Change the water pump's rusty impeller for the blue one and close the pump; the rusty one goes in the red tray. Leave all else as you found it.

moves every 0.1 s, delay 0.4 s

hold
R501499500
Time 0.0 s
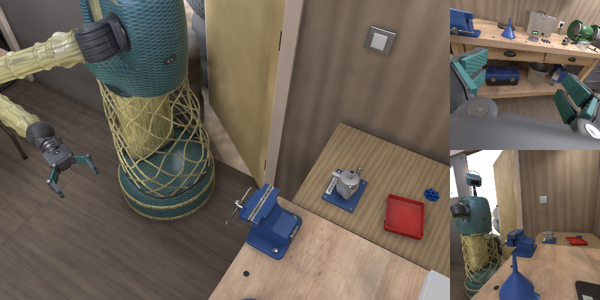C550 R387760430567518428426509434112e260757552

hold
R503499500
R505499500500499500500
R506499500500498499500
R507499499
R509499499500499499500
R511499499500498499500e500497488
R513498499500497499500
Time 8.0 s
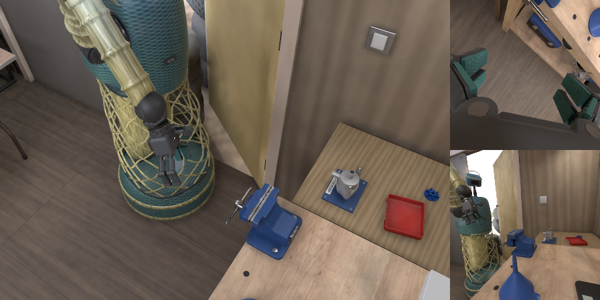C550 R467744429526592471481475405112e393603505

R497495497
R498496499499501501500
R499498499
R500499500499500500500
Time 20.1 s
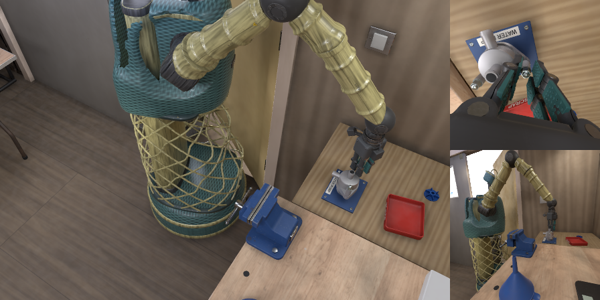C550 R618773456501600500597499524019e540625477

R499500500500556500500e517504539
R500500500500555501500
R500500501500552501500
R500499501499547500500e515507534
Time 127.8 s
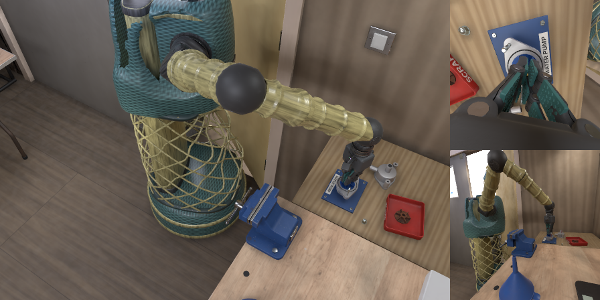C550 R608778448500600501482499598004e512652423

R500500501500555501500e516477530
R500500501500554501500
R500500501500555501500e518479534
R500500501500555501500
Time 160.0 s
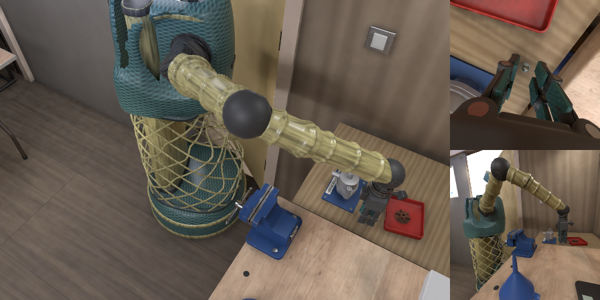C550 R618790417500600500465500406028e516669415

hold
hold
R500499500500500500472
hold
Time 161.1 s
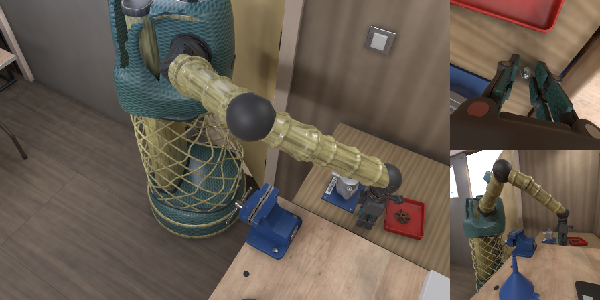C550 R618794417500600500465500406020e517670415

R500487501500496500500e493499497
R500473501500492500500
R499459500500489500500
R499452501500487500500
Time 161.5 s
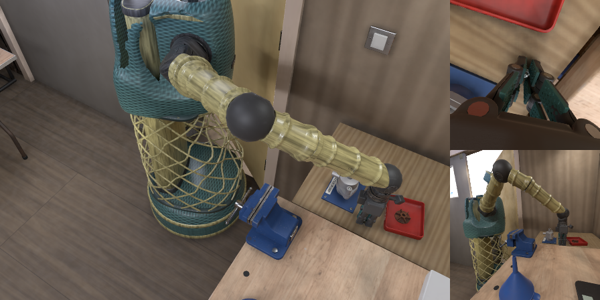C550 R618794417500600500465500406008e517670415

R499450503500486500500
R498452504500486501500e483488500
R497461504500489501500e486491499
R496473505500492500500
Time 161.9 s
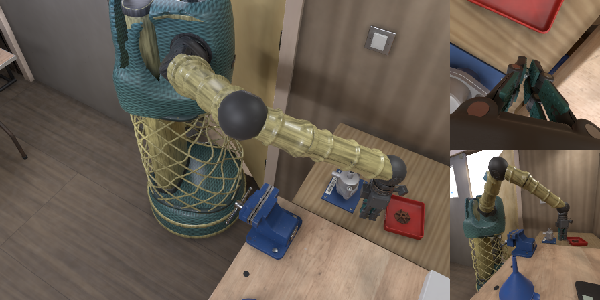C550 R618776417501600500482500402008e510666414

R494488510500493500500
R490501517500493501500e493502497
R484511526500491500500e489510492
R479516532500488500500e485516487
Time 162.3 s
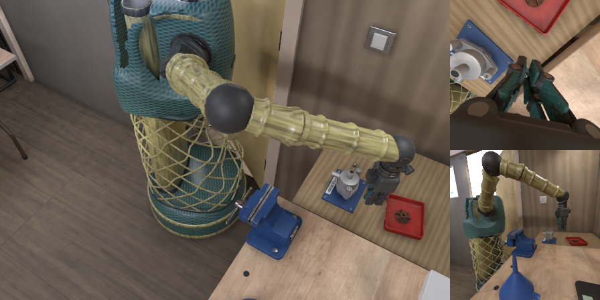C550 R617761419501600500496501400008e504662414

R479516531500488500500e486518487
R483513527500491500500e490517489
R489510518501494500500e494513492
R495507508501497500500e497509495
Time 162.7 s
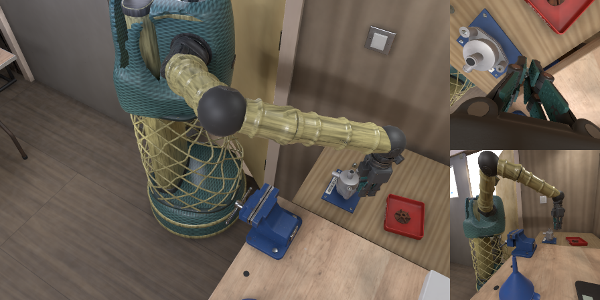C550 R610765429500600500510500401008e499665411

R498505502e500506498
R500505501e501503499
Re502501500
hold
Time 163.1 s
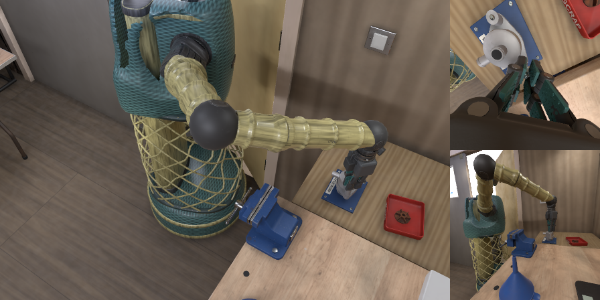C550 R605770437500600500520500402008e496670407

hold
hold
R499501500
R499503500
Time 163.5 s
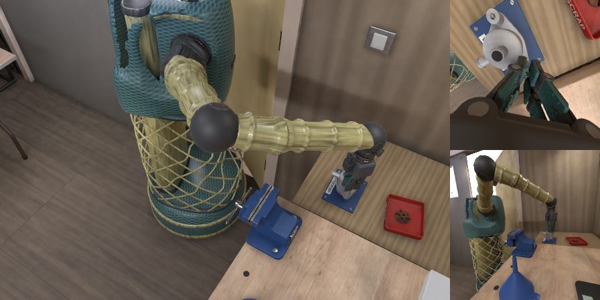C550 R605771437500600500520500402008e496671407

R500504501
R500504501500503500500
R500502501500522500500
R500501500500542501500e505489506
R499500501500552501500
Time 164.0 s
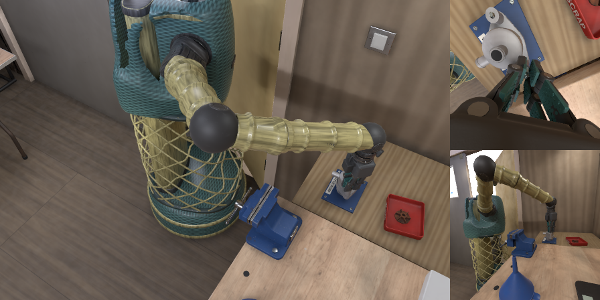C550 R605772437500600501520500402008e496671407

R499500501500553501500e505486508
R499500501501553501500
R499500500501553501500
R499500500501554501500e508482512
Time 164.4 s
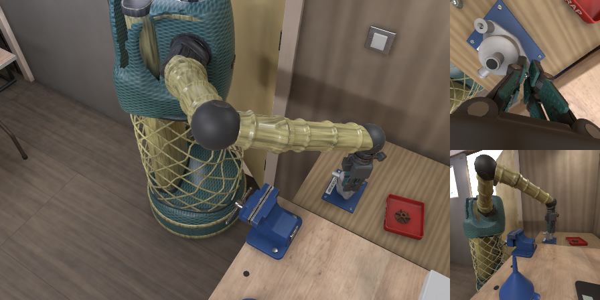C550 R605773437501600500469500405008e498667409

R499500501500554501500
R499500501500554501500e509480515
R499500501500555501500
R499500501501556501500
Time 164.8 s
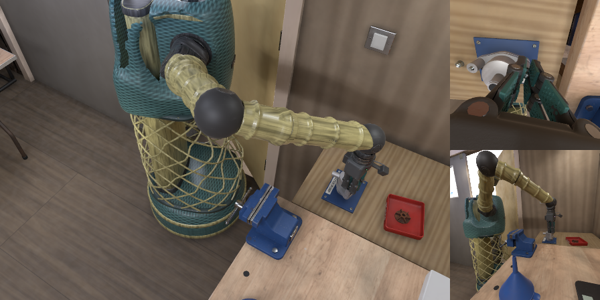C550 R606773437501600501416501446008e500660413

R499500500501556501500e513478520
R499500501500556501500
R499500501500556501500e516475526
R499500501500556501500
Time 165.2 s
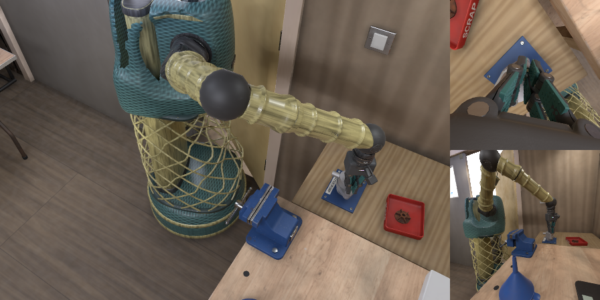C550 R606773437501600500403501525008e504651421

R499500501500556501500
R499500501500556501500e520477533
R499500501501556501500
R499500501501556501500
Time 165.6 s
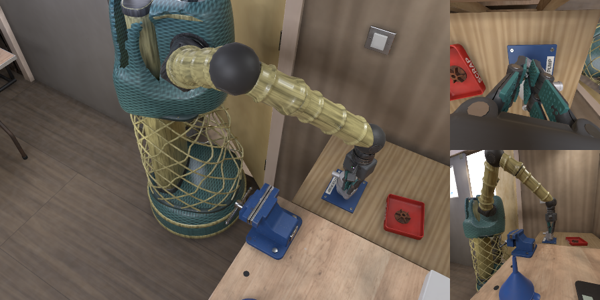C550 R606773437501600500454500589008e510641431

R499500501500556502500
R499500501500556502500e524484539
R499500501500556501500
R499500501500555501500
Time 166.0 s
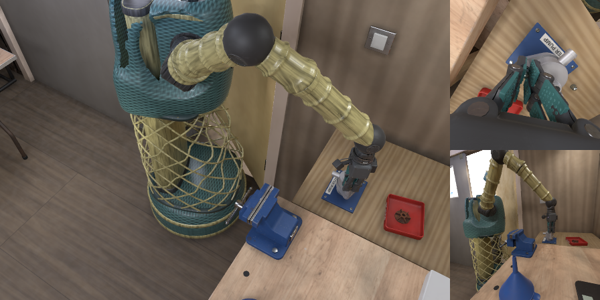C550 R606773437501600501545499589008e519631446

R499500501500556501500e525492540
R499500501500556501500
R499500501500556501500
R499500501500556502500e526499540
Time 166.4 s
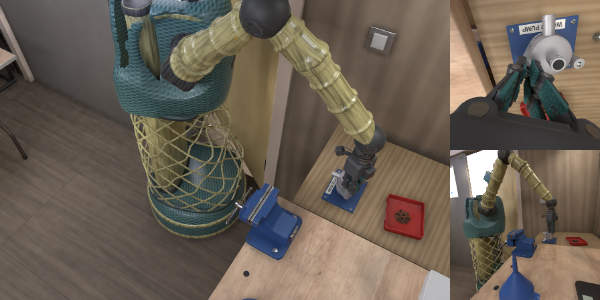C550 R606773437501600501593499537008e529625462

R499500501500556502500
R499500501500556501500
R499500501499556501500e526505541
R499500501499553501500
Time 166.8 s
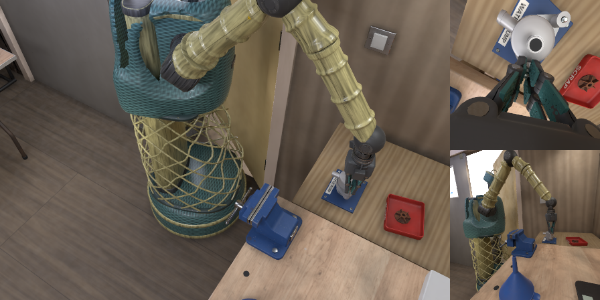C550 R606773437501600501584500446008e539623479

R499500501500549501500
R499500501500544501500
R499500500499539501500
R499499501499527501500
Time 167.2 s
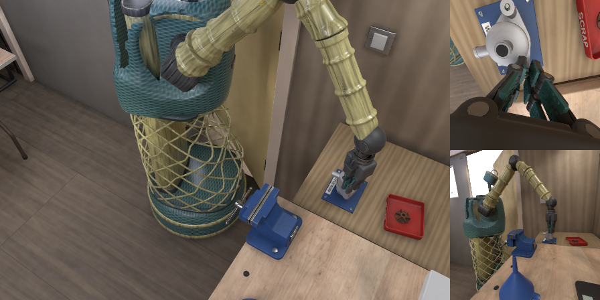C550 R606773437501600501527500404008e549625494

R499499500500512501500
hold
hold
R500499500500500500500
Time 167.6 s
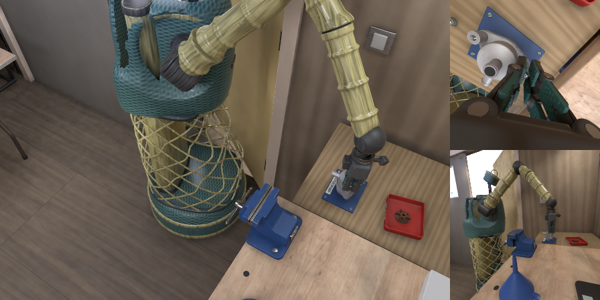C550 R606773438501600500466501406008e556629506

hold
hold
hold
R500500500500500500500
hold
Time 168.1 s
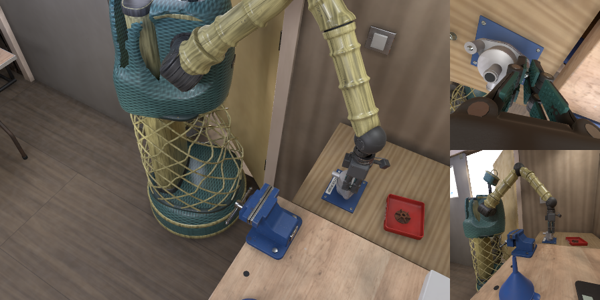C550 R606773438501600500460501408008e557630507

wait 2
R499500500500499500511
R499499500500498501500
hold
R500500501500497500500
R500500501500489500500
R500500500500479500500
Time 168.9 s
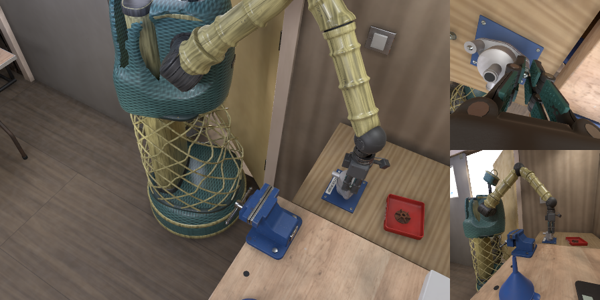C550 R606773437500600500461500408019e557630507

R500500500500468500500
R500500501500460499500
R499499501500453499500
R499499501500447500500e476491462
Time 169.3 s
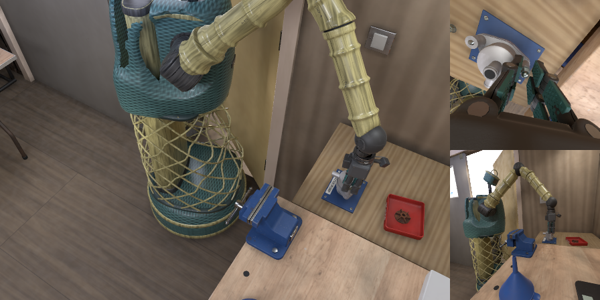C550 R606773437500600500477500403019e555629504

R500499500500445500500
R501499500501444500500
R500500500501444500500
R500500500500444499500
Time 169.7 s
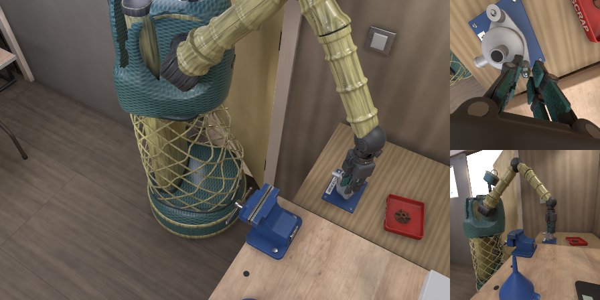C550 R606773438500600500553500415019e547624491

R500500500500445499500e475502460
R500499501500445500500
R500499500500444500500
R500500501500444500500e476510460
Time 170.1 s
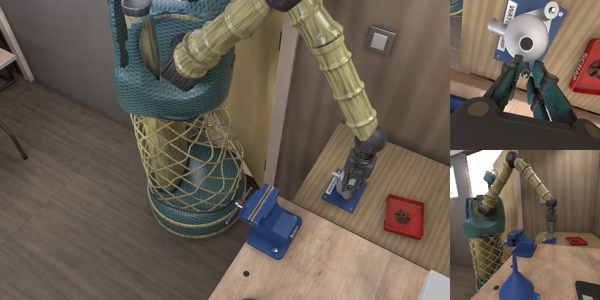C550 R606773437500600500599500483019e537623475

R500500501500444500500
R500500500500444499500
R500500500500445499500
R500499501500445500500e477520462
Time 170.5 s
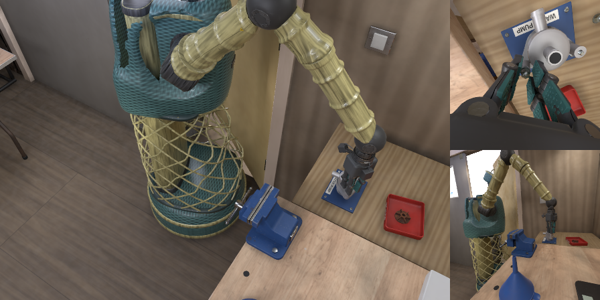C550 R606773437500600500584500553019e526626458

R500499501500444500500
R500500500500444500500
R500500500500445500500e481525467
R500500501500445499500
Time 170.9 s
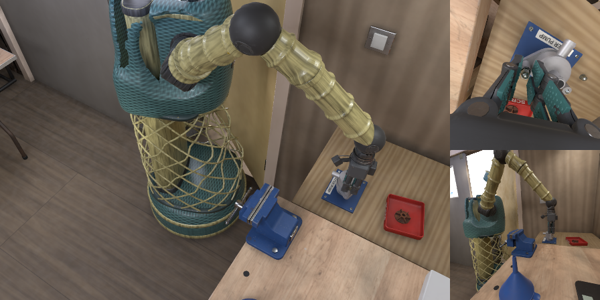C550 R606773437500600500517500599019e517633442

R499500501500444499500
R499500501500444500500e486526475
R500500501500444500500
R501500500500445499500
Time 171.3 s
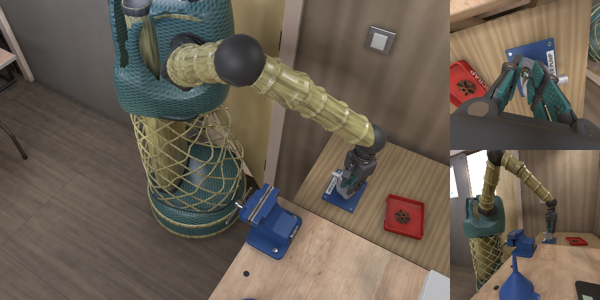C550 R605773437500600500431500572019e508644427

R500500500500445499500e490523482
R500499501499446500500
R500500501499447500500e492520486
R500500501500447500500
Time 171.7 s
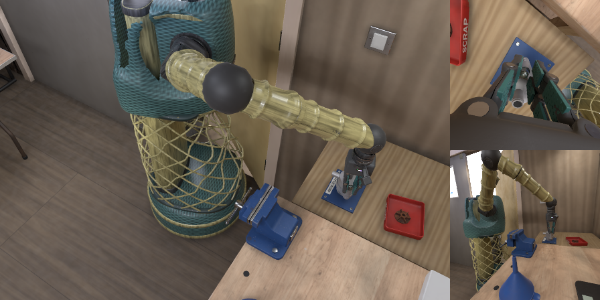C550 R605773437500600500400500497019e503654418

R499500501500447500500
R500499501500447499500e494517490
R500500501500448499500e491527485
R500500501500448500500e489542479
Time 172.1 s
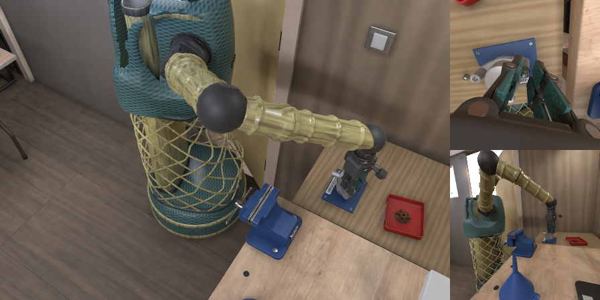C550 R605773437500600500433500426019e499663412

R500500500500461500500e493536484
R500500499500481500500
hold
hold
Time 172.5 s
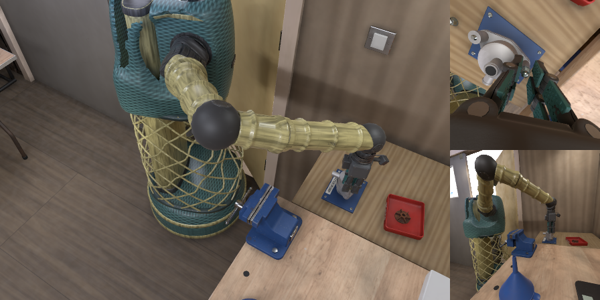C550 R605773437500600500495500400019e496675405

hold
hold
hold
R500501500
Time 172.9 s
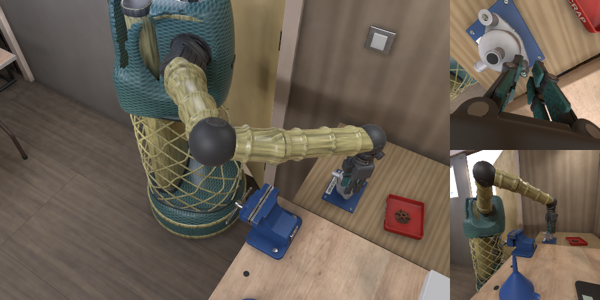C550 R605773437500600500512500401019e495679404

hold
hold
hold
R500499500500500500481
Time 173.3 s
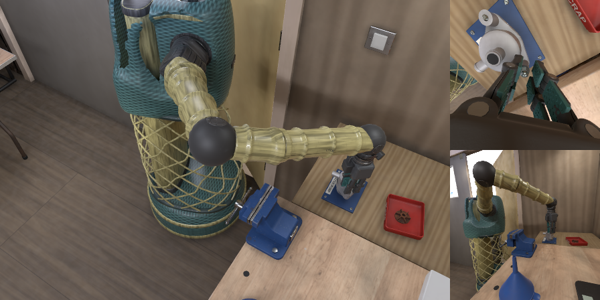C550 R605773437500600501512501401019e495679404

R500499501
hold
hold
R499500500500503500500
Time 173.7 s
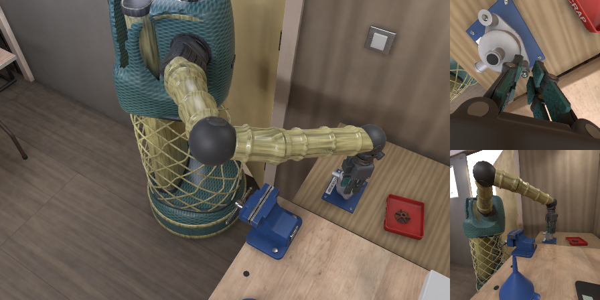C550 R605773436500600501512501401018e495679404

R499500500500521500500
R499500500500540500500
R499500501500550500500e509466516
R499500500500553501500e512457522
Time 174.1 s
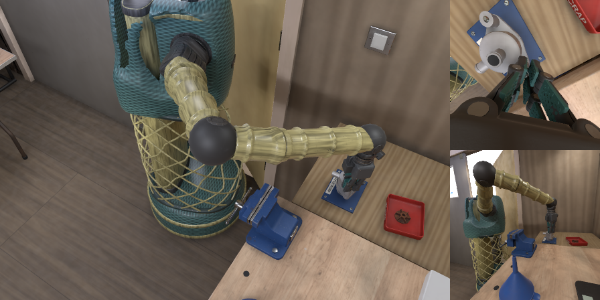C550 R605773437500600501510501401006e495679404

R499500500500554501500
R499500500500554501500
R499500500500554501500e508481512
R499500500500554501500
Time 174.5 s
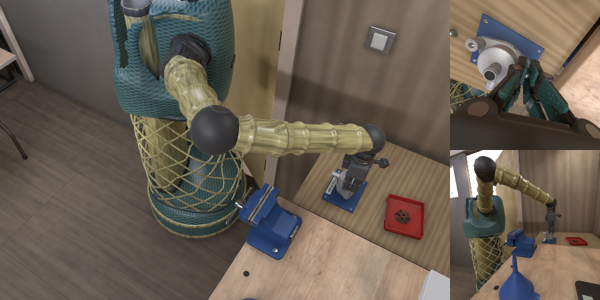C550 R605773437501600501446501416006e498668409

R499500500500554501500
R499500500501555501500e510479516
R499500500501556501500
R499500500501556501500e512478520
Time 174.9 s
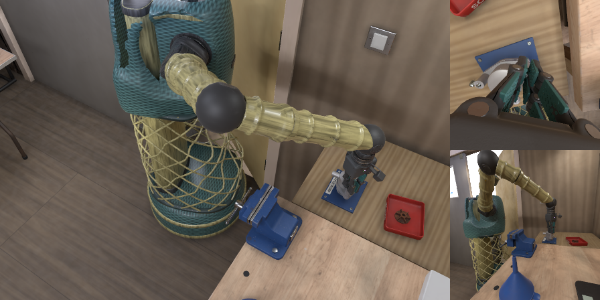C550 R606773437501600500402501481006e501659415

R499500500500556502500
R499500500500556502500e515476525
R499500500500556501500
R499500500500556501500
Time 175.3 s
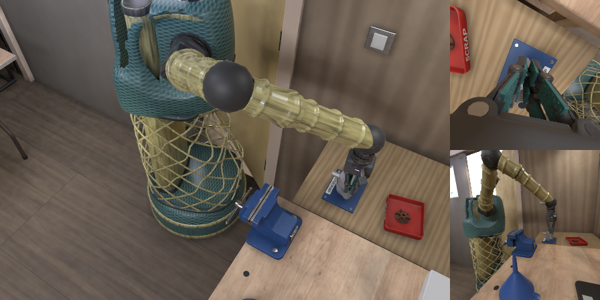C550 R606773437501600500419501559006e505649422

R499500500500556501500e519477532
R499500500500556501500
R498500499500556501500
R498500500500556501500
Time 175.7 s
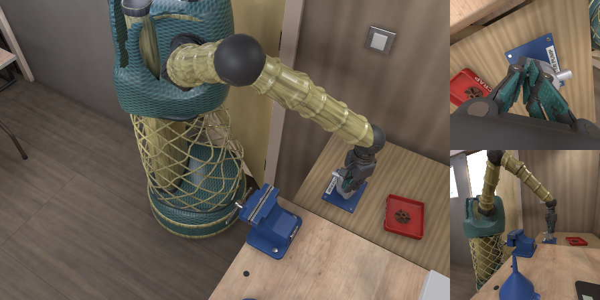C550 R606773437501600500490500599006e512639434

R499500500500556502500e524484537
R499500500500556502500
R498500499500556501500
R498500499500556501500
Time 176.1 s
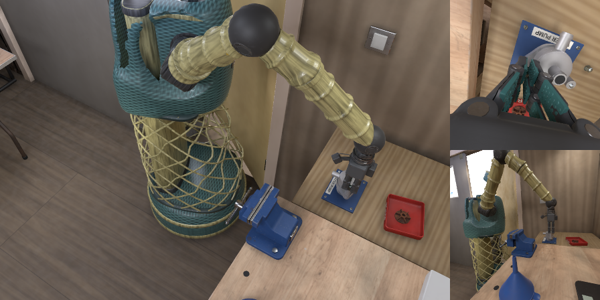C550 R606773437501600500567499574006e521630449

R498500499500556502500e525494539
R498500499500556502500
R498500499500556502500
R498500499499556502500e526500541
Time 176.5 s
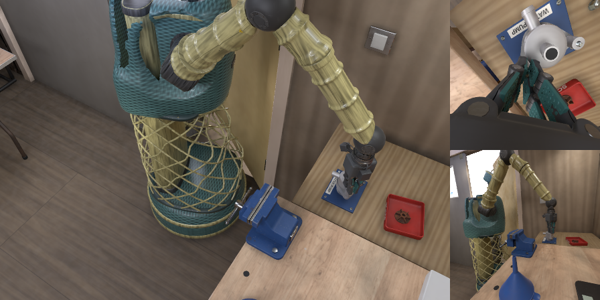C550 R606773437501600501599499489006e531625465

R498500499499556502500
R498500499500556501500
R498500499499554501500
R498500499499548502500
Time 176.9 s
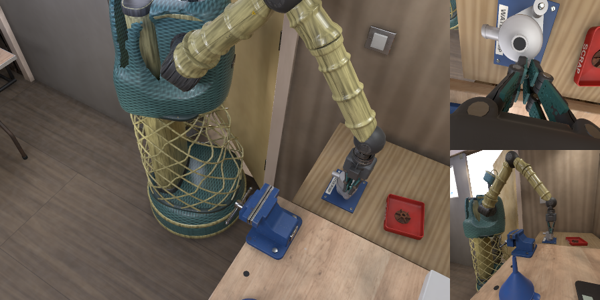C550 R606773437501600501567500425006e541624481

R498500499499540502500e519509530
R498500499499533501500
R498500499499523501500
R498500499499511501500
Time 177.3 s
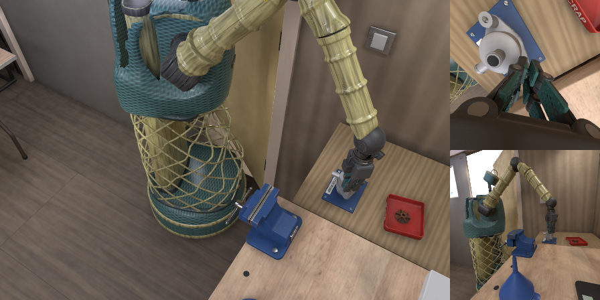C550 R606773437501600501494501400006e551626497

hold
hold
R499500500500500500500
hold
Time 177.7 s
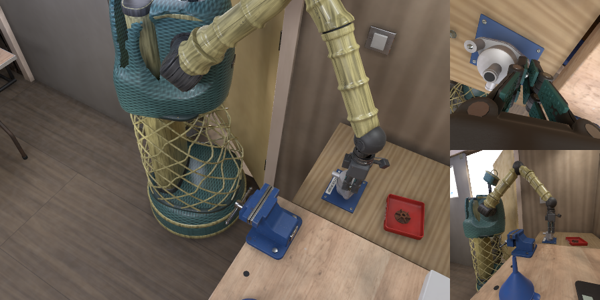C550 R606773437501600500460501408006e555628503

hold
hold
R499500500500498500513
R498500499500498501500
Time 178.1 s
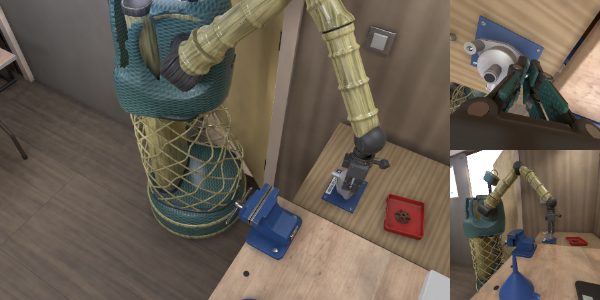C550 R606773437501600500459501409006e555628504

R498500499500498501500
R499500501500497500500
R500500501500492500500
R500500501500485500500
R500499501500474500500
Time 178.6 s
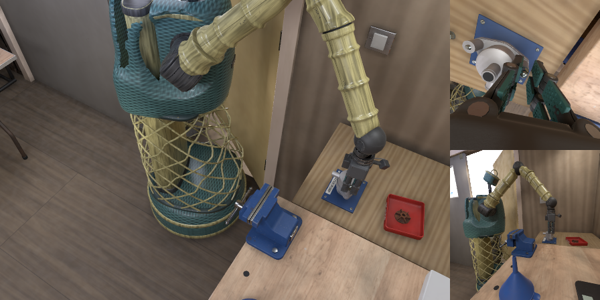C550 R606773437500600501461500408019e555629503

R500499500500465500500
R500499500500455500500
R500500500500448500500e476492463
R500500501500445499500
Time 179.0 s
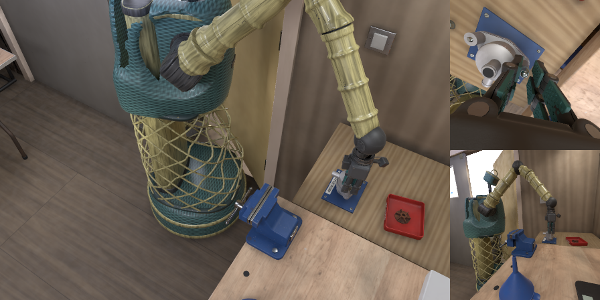C550 R606773437500600500483500401019e553627499

R500500500500444499500
R500499500500445500500
R500499501500445500500e476501460
R500500501500444500500
